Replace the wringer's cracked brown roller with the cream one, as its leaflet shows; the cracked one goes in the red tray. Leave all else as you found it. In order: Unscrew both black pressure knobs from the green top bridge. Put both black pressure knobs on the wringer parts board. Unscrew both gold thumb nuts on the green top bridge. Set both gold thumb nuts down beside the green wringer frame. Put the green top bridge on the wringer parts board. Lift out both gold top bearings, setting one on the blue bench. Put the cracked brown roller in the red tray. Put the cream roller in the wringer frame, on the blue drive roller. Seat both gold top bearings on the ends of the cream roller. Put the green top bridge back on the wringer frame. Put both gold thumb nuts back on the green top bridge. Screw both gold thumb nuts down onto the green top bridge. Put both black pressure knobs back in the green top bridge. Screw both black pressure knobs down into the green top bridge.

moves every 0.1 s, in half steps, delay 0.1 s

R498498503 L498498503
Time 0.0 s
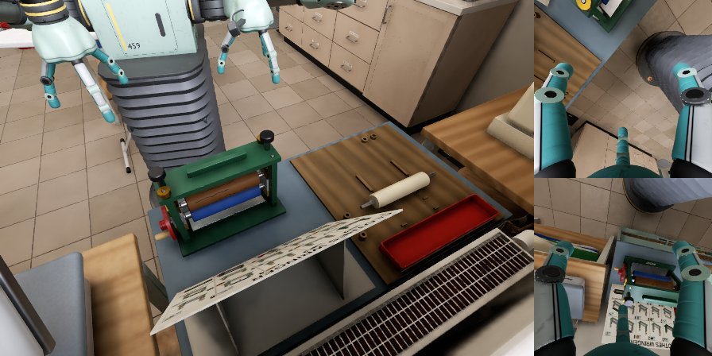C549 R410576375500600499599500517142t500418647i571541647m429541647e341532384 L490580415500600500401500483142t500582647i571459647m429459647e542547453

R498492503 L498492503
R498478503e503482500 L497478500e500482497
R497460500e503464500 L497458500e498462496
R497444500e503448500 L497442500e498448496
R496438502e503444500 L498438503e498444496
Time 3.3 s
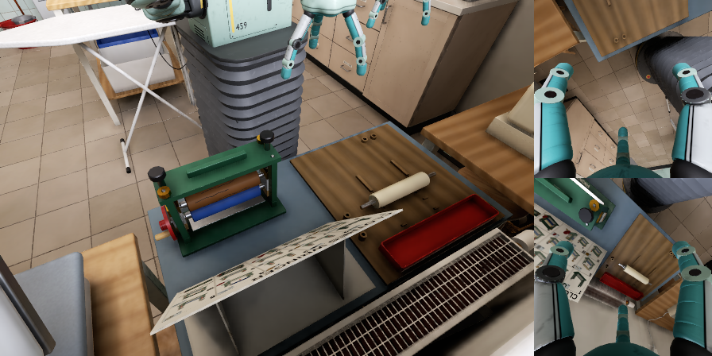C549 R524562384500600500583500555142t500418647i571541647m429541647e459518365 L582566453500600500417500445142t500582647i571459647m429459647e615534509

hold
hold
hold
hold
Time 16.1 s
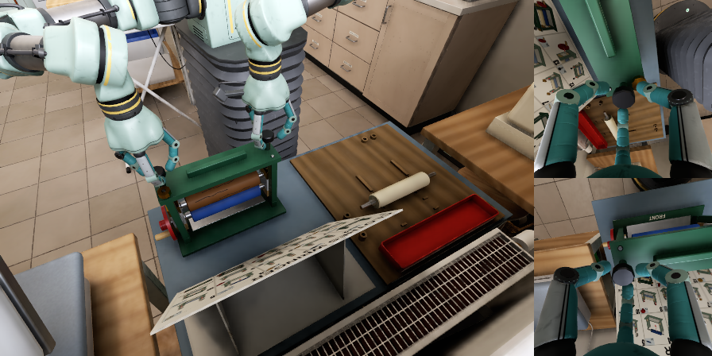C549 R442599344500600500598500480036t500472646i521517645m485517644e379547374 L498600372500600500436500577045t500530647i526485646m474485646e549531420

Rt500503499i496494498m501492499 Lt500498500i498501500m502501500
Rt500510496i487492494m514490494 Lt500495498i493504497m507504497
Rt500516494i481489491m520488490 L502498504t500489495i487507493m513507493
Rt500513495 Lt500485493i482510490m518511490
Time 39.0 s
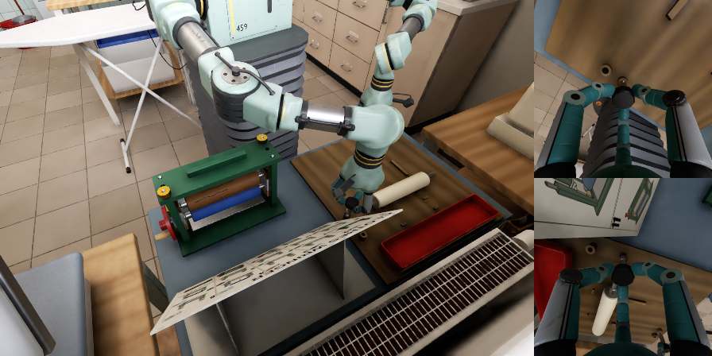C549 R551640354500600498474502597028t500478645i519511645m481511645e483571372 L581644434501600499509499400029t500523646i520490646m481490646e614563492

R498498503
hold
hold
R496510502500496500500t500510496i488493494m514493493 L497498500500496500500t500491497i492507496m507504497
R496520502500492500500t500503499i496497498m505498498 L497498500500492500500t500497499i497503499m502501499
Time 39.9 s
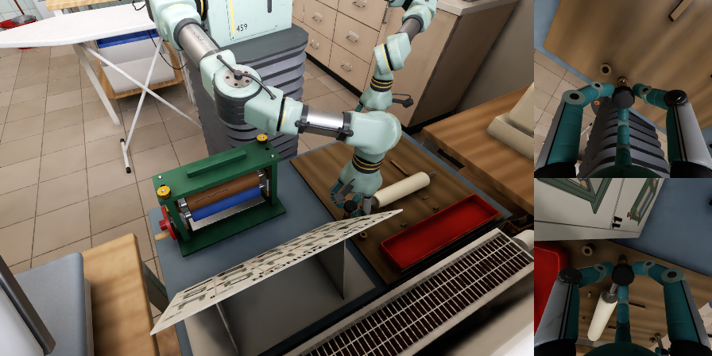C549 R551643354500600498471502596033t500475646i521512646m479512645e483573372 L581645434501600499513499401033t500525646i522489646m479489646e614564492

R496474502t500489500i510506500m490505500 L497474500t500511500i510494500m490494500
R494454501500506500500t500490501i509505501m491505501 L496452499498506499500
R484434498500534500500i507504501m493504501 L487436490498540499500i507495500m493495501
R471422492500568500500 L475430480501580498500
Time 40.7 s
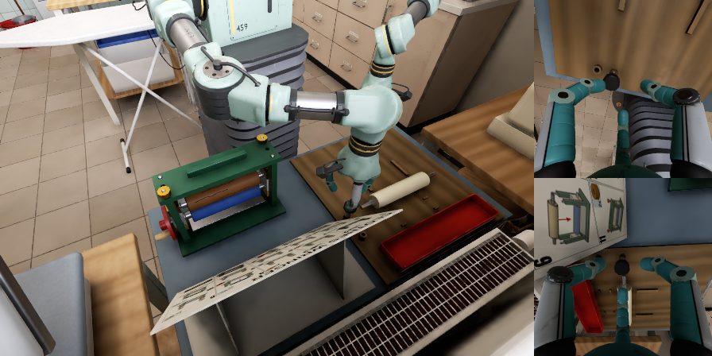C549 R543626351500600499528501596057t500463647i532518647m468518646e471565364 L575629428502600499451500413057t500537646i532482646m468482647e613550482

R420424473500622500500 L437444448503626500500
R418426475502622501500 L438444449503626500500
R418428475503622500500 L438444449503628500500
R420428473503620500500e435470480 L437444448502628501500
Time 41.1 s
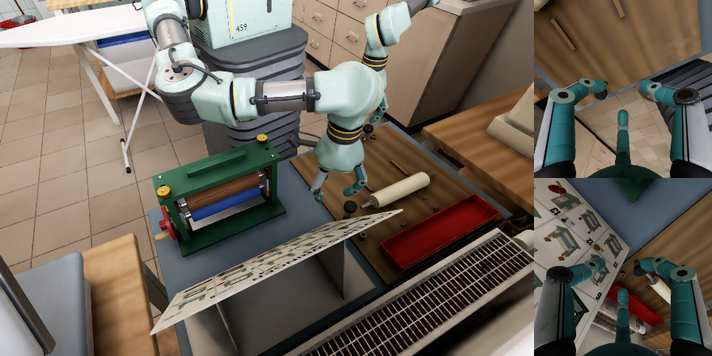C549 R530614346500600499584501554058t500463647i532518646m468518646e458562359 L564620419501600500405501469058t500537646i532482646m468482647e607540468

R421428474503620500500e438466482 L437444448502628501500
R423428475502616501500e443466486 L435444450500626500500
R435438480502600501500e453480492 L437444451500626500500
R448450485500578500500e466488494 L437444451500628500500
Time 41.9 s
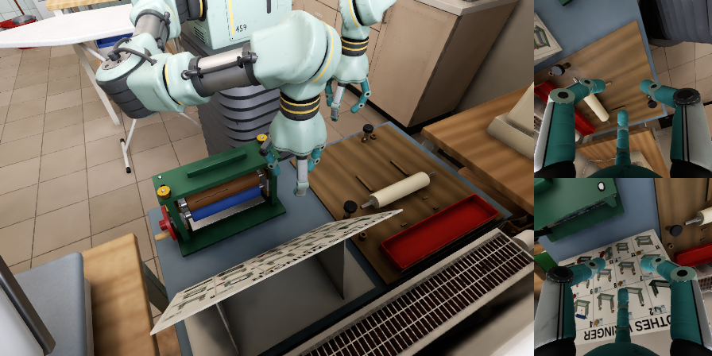C549 R511598340501600500592499461058t500463647i532518646m468518646e444556356 L543602401500600500461500592058t500537646i532482646m468482647e589523449

L470472479500560500500
R499496504500500500500
hold
hold
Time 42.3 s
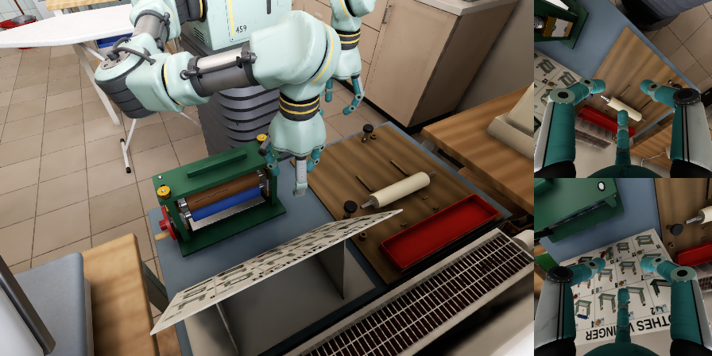C549 R511597340501600500592499461058t500463647i532518646m468518646e444556356 L538597397500600500494500600058t500537646i532482646m468482647e586520446

hold
hold
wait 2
R502498504 L502500504
hold
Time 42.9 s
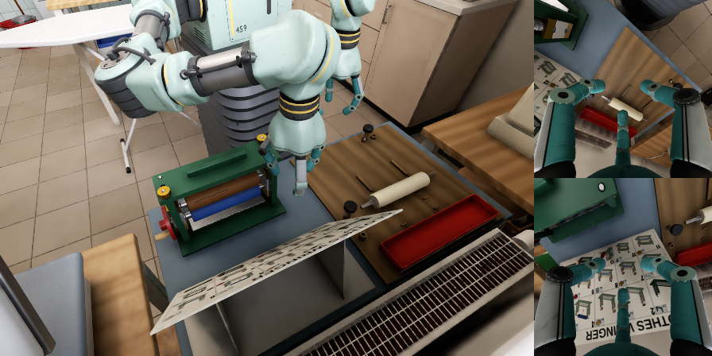C549 R511597340501600500592499461058t500463647i532518646m468518646e444556356 L538597397500600500495500600058t500537646i532482646m468482647e586520446

hold
R502496504
hold
R500496503
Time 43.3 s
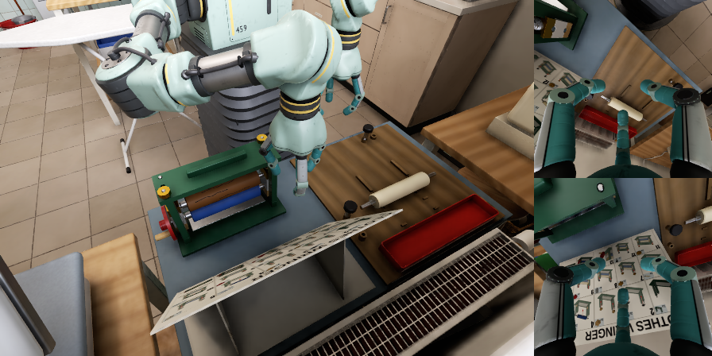C549 R511597340501600500592499461058t500463647i532518646m468518646e444556356 L538598398500600500495500600058t500537646i532482646m468482647e586520446

hold
B500500497
B500500486
B500500470
L498496503 B500500455
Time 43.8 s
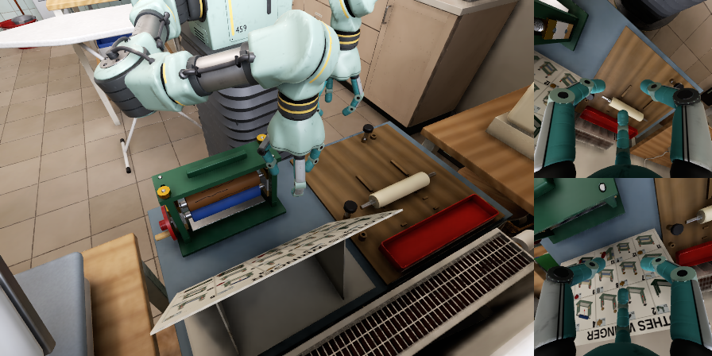C549 R508597339500600500591499458058t500463647i532518646m468518646e439556357 L536598396500600500497500600058t500537646i532482646m468482647e584520441

B500500443
B500500434
B500500430
B500500429
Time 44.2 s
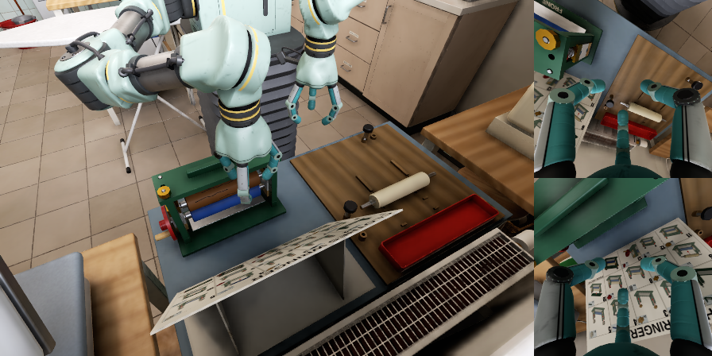C549 R481597335501600500582499443058t500463647i532518646m468518646e416556366 L519598386500600500515500599058t500537646i532482646m468482647e574520422

B500500432
B500500439
B500500450
B500500464
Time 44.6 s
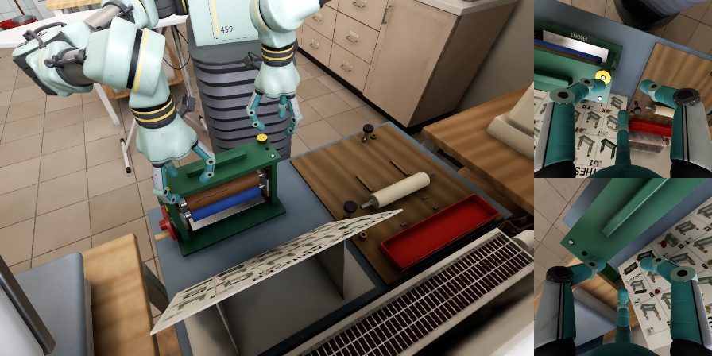C549 R452597337501600500570499428058t500463647i532518646m468518646e395556379 L499598380501600500534500594058t500537646i532482646m468482647e561520405

B500500479
hold
hold
hold
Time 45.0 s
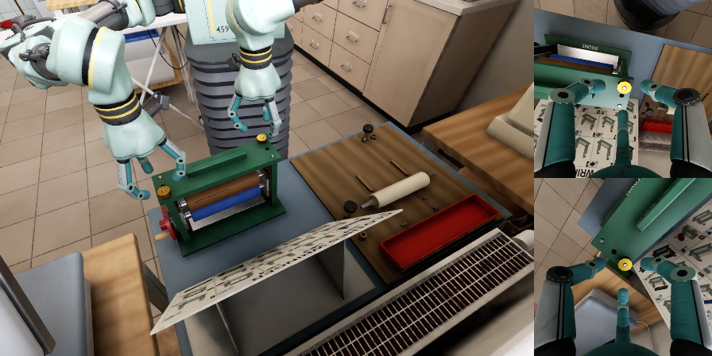C549 R444597338501600500566499425058t500463647i532518646m468518646e391556382 L494598378501600500539500592058t500537646i532482646m468482647e558520401

hold
hold
R502512501t500503500i497499500m502498500 L503512502t500497500i498501500m503502500
R506526499t500505500i496498500m504498500 L507526501t500496500i496502500m504503500
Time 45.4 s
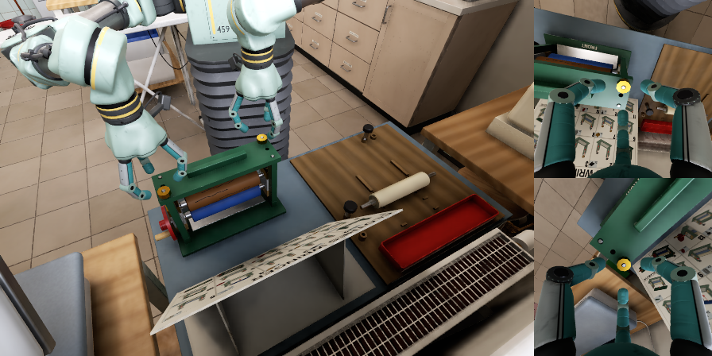C549 R445597338501600500566499425058t500463647i532518646m468518646e391556382 L494598378500600500538500592057t500537646i532482646m468482647e558520401

R506538499502500501500t500505500i496498500m504498500 L507538501t500496500m505503500
R506540499t500505500i496497500m504498500 L507538501t500496500i496502500m505502500
R502532501t500504500i496498500m504498500 L503532502t500496500i497502500m504502500
R500524503t500502500i498499500m502499500 L500524503t500496500i497502500
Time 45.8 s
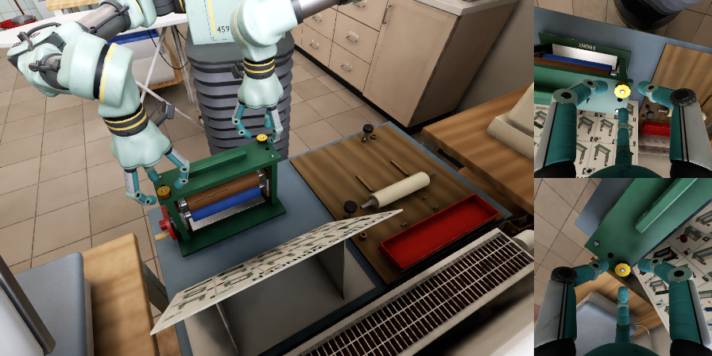C549 R445604337500600500566500425046t500470647i527516646m473516646e392560382 L495604378500600500538500592046t500531646i528484646m474485647e558525400

R500512503t500507498i492495497m508495497 L500512503t500500501i499500500
Rt500503499i497498499m503498499 Lt500496499i494503499m507504498
Rt500508498i491494497m509495497 Lt500499500i498501500m500501500
Rt500497501i503501502m497502502 Lt500494498i494504498m506503498
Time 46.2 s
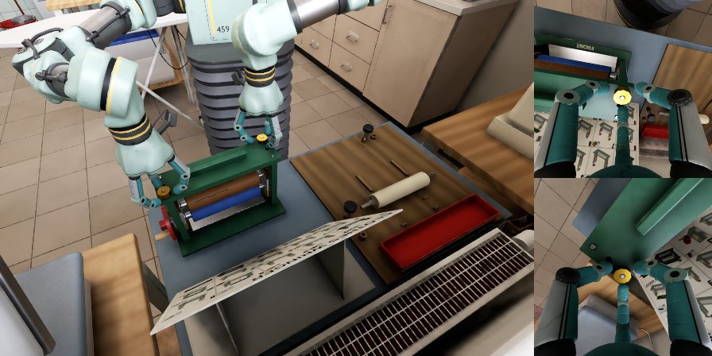C549 R445606337500600500566500425034t500475645i522512645m478512645e392562382 L495606378500600500539500592038t500528646i524486646m479488646e558526400

Lt500501501i501500501m497498501
Ri505503502m495503502
Rt500508501i493497501m506496501 L500498503t500494501i496502501m505503501
Rt500511500i490495500m510494500 Lt500488500i490505500m509505500
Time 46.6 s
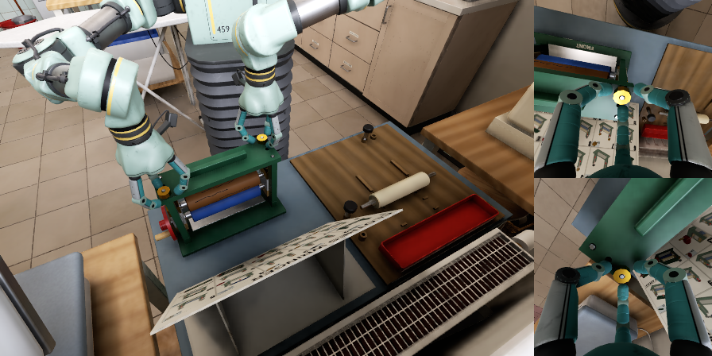C549 R445606337500600500566500425039t500473646i524513647m476514646e392562382 L495606378500600500538500592038t500527647i523487646m477487646e558526400

Rt500509500i492496500m508495500 Lt500493500i495503500m505503500
Rt500504498i494496497m506497497 Lt500495498i493504497m507504497
Rt500509495i489494493m511494493 Lt500492495i488507494m510506494
Rt500514492i482490489m517490489 Lt500489494i486509492m513507492
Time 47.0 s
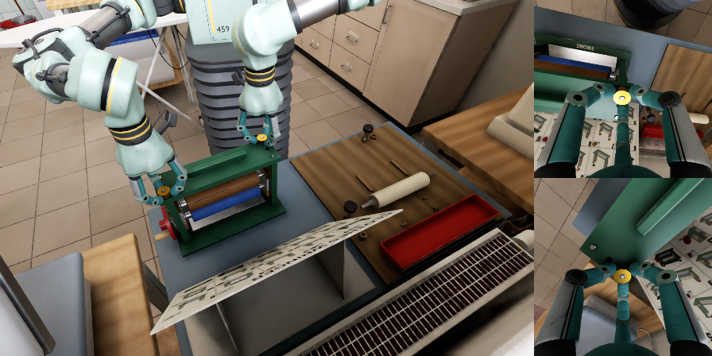C549 R445606337500600500566500425022t500481647i516509647m484509646e392562382 L495606378500600500538500592021t500519646i517490646m485491646e558526400

R502496504500474500500t500515492i483490489 L502496501499474502500t500490495m511506494
R502494504498426499500t500512494i486492492m513492493 L500496503499426502500t500491496i487508493
R502494504498382499500t500509496i490493494m510494495 L500496503500382500500
R502494501498358499500 L500496503500358500500m510505495
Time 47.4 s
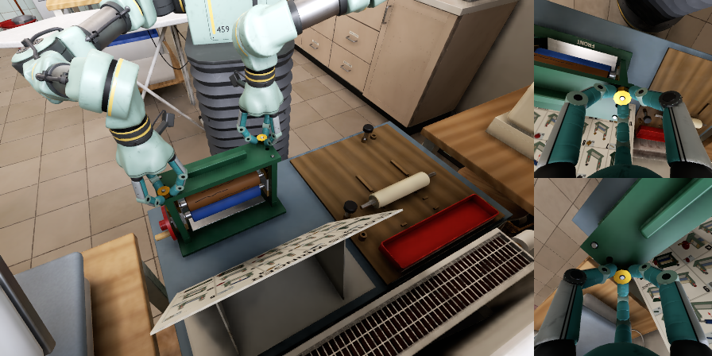C549 R445607338500600500582500442019t500482646i513510645m485508645e391560382 L495607378500600500516500599019t500518646i517491646m486492645e559527400

R502494501498350499500i491491495m511494494 L502496501500350500500t500490496i486508493m511506495
R502494501498348499500t500511495i489490493m513493493 L502496501500348500500t500488494i484509491m513507493
R502494501498348499500t500513494i487489492m515492492 L500496500500348500500t500486493i482510490m515508492
R500494500500348500500t500514493i485488490m516491490 L500496500500348500500i482510489m516508491
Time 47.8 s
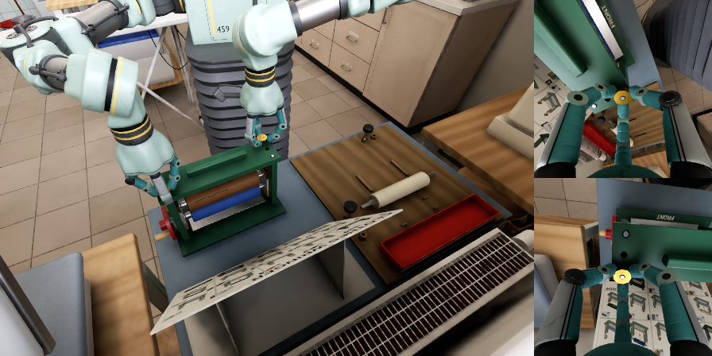C549 R445607338500600500597500525020t500481646i514509646m485509645e390554382 L495607379500600501435500576019t500518646i516491646m486493645e560530399

R500494500498348499500 L501496498497348500500m516507491
R500494500498348499500 L503496500497346500500t500485493i483511490
R500494500498348499500m515490491 L504496498498346499500
R501494498498348499500 L504496498500346500500
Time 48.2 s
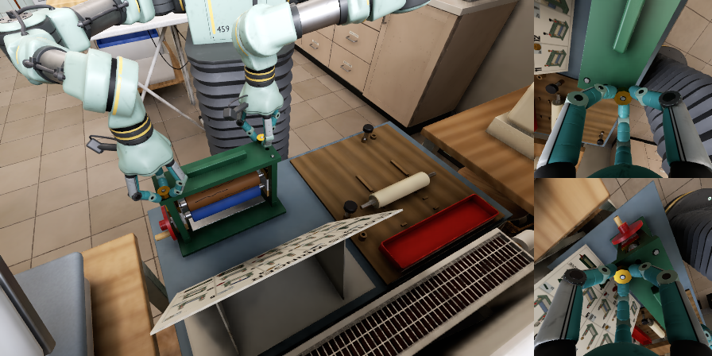C549 R445607338500600500541500591019t500482645i514509645m486509645e390549382 L495607379500600500400500497019t500518646i516491645m486493645e561534398

R503494500498348499500 L504496498500348500500
R503494500498348499500e507482498 L504496498498348499500e505536496
R503494500498348499500 L504496498498348499500
R503494500498348499500 L506496499500346500500
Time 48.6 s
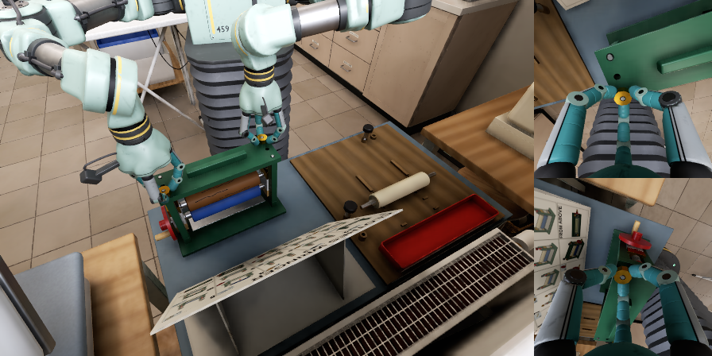C549 R445607338500600500455500589019t500482645i514510645m485509645e390545382 L494607379500600500439500420019t500518646i515490645m485493645e562540398

R503494500498348499500 L506496499500346500500
R503494500498348499500i486486490m516489490 L507496501500346500500
R504494501498348499500 L507496501500348500500i484513490m518507490
R504494501498348499500 L506496502500348500500
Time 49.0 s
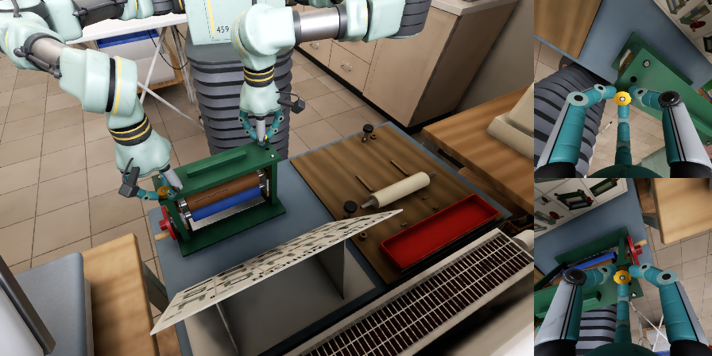C549 R445607338500600501402500521019t500482645i513509645m485509645e391541382 L494606378500600500525500403019t500517646i515490646m485492645e563546397

R504494501498348499500 L506496502500348500500
R504494501498348499500 L506496502501346498500
R506494502498346499500 L505496504501346498500
R506494502498346499500i488486491 L505496504500346500500t500488493i483514488m517509490
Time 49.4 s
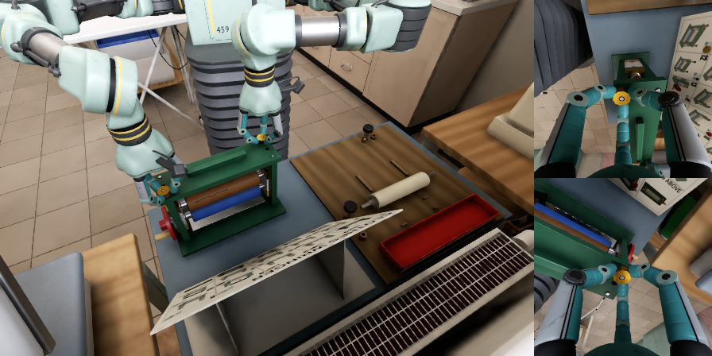C549 R445607337500600500422500437019t500481646i513509645m484508645e391538383 L495606378500600500591500458019t500516645i516490646m486491645e562552397

R505494504498374499500 L504496505500374500500
R505494504498422499500 L504496505500422500500
hold
R505494504500490500500
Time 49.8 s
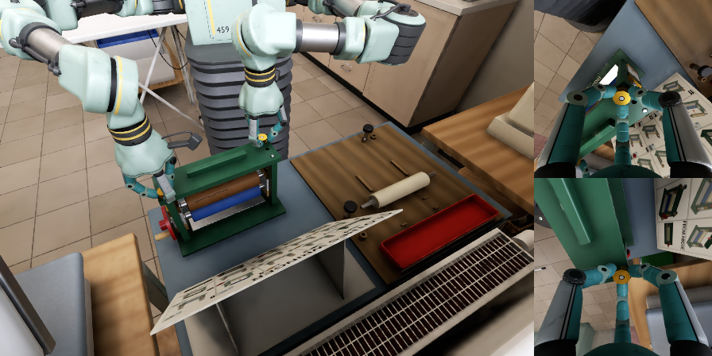C549 R445607337500600500477500403019t500481646i514508645m485508645e392536383 L495606378500600500597500523019t500517645i517491646m487491645e562556397

Li481512488m515509491
hold
Rt500511495i490491494m513493493 Lt500490496i485509492m512507494
R505494504500504500500t500504498i497496498m504498498 L504496505500504500500t500497499i495504498m504502498
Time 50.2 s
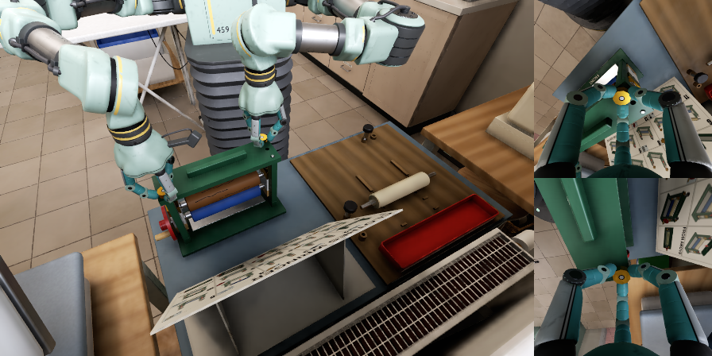C549 R445607337500600500480500402019t500481646i514508645m485508645e392536383 L495606378500600500597500525019t500517645i517490646m487492645e562556397

R505494504500516500500t500499500i501500500m499500500 L504496505500516500500t500501500i501500500m500499500
R504494505500554500500t500498500i502501500m498501500 L504496505500556500500t500502500i502500500m499499500
R502496504500598500500t500497500i503501500m498501500e505508496 L502496504500598500500t500503500i503499500m498498500e500478500
R501496506502628501500t500496500i504502500m498501500e501522496 L502498504500628500500t500504500i504499500m498498500
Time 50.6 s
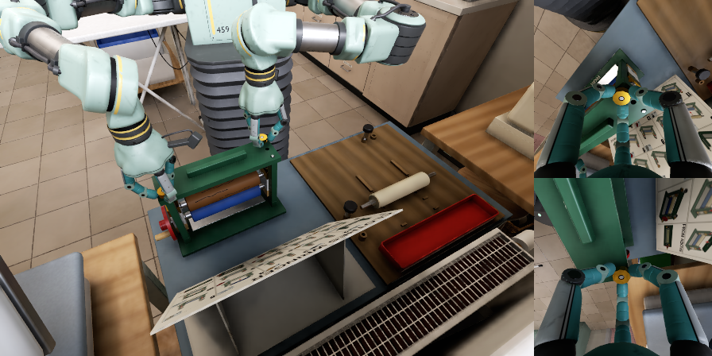C549 R445606337500600500463500407024t500478646i515509645m482510646e392536383 L495606378500600500600500508024t500519646i519489646m484491646e562554397

R499498504502640501500t500496500i506503501m496502500 L500498503500640500500t500505500i505498500m495496500
R500498503502644501500i505503501m496503500 L500498503500644500500t500505501i502498500m494496500
R499498502499646502500i504502501 L500498503500644500500i501499500
R500498503499646502500 L500498503500644500500m498499500
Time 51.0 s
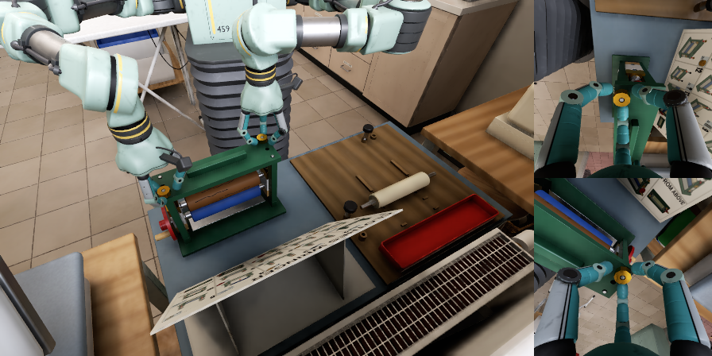C549 R445606337500600500407500463034t500474646i521512646m478512646e391540382 L495606378500600500574500433035t500525646i523487646m478487646e563548397

R500498503500644500500 L500496503500644500500t500501500
R502498504500644500500i501501500 L500496503500644500500t500501500
R502498504502644501500 L500496503500644500500
R500496503502644501500 L500498503499646502500
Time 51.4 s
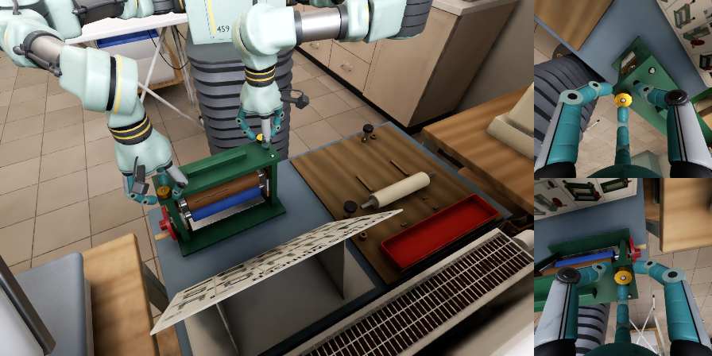C549 R445606337500600500411500545036t500474646i522513646m477513646e390542382 L495606378500600500499500400037t500526647i523487646m477486646e562541398

R500498503502644501500 L500498503499646502500
R500498503500644500500 L500498503500644500500
R500496503499644502500e506530495 L502496501500644500500
R500498503500644503500 L502496501500644500500
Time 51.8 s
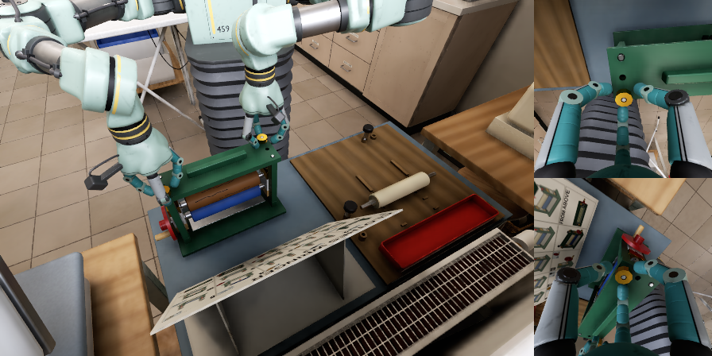C549 R445606337500600500475500597037t500474646i523513646m477513646e390546382 L495606378500600500424500435037t500526647i523487646m477486646e561536398

R500496503502646501500 L502496501500644500500
R502498504502646501500 L503498502500644500500
R502496504500644500500 L500498503500644500500
R502498504500644500500 L500498503500644500500
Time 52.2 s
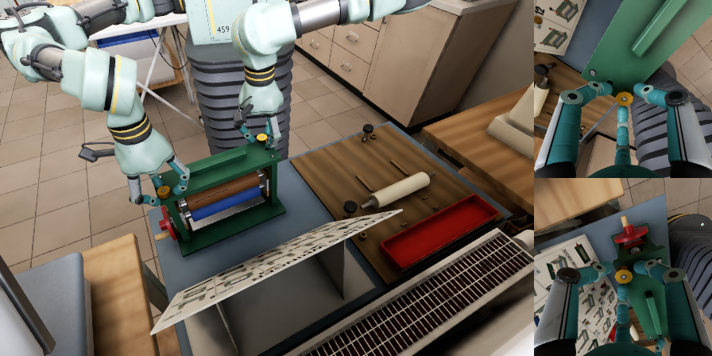C549 R445606337500600500556500583037t500474646i523513646m477513646e390551382 L495606378500600500401500513037t500526647i523487646m477486646e560531399

R500498503500644500500 L500498503500646500500
R500498503502644501500 L500498503500646500500
R500498503502644501500 L500498503500646500500
R502496501502644501500 L500496503500644500500
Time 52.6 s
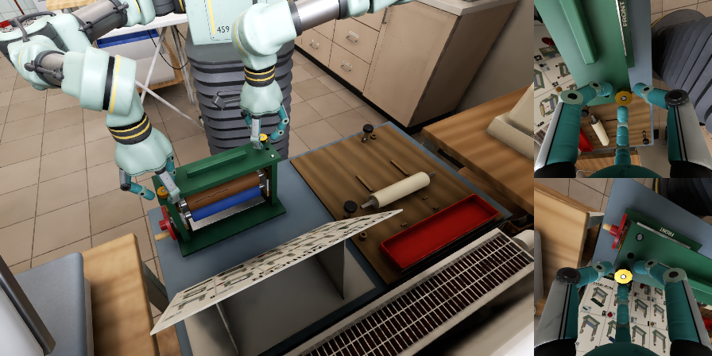C549 R445606338500600500599500513037t500474646i523513646m477513646e390555382 L495606378500600500445500583037t500526647i523487646m477486646e559528399

R502498501500638503500e514536498 L503496502500636500500
R502498501499598502500 L503496502500596500500
R502498504500552500500 L500498503500552500500
hold
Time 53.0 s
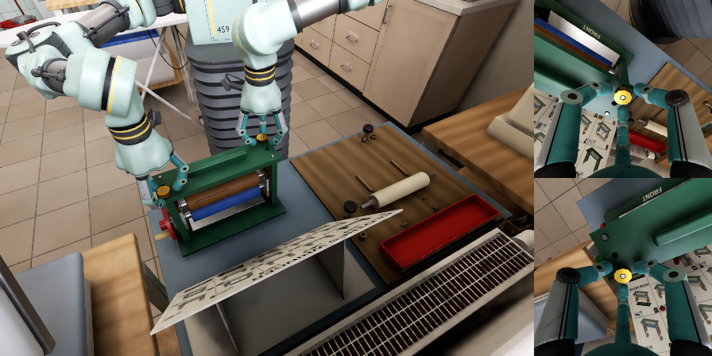C549 R445606337500600500583500445037t500474646i523513646m477513646e391560382 L495606378500600500512500599037t500526647i523487646m477486646e558525400

R500496503500504500500 L500498503
hold
hold
hold
Rt500503500i497498500m503499500 Lt500496500i497502500m502502500
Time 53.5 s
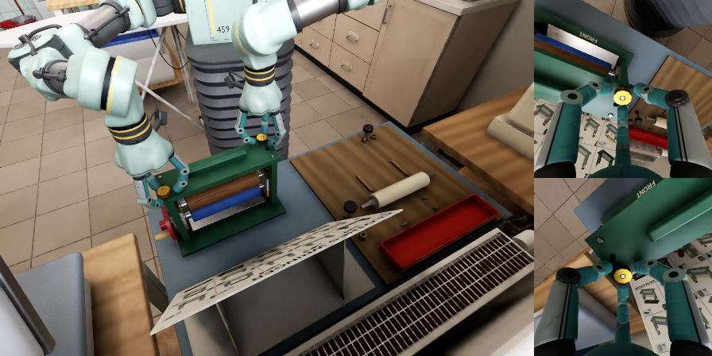C549 R445606337500600500581500442037t500474646i523513646m477513646e391560382 L495606378500600500516500599037t500526647i523487646m477486646e558525400

Rt500511500i490494500m509495500 Lt500489500i490505500m509506500
hold
Rt500502499i496498498m503498499 Lt500495500i496502500m504502500
Rt500505497i492495495m506496496 Lt500500499i501500499m504502500
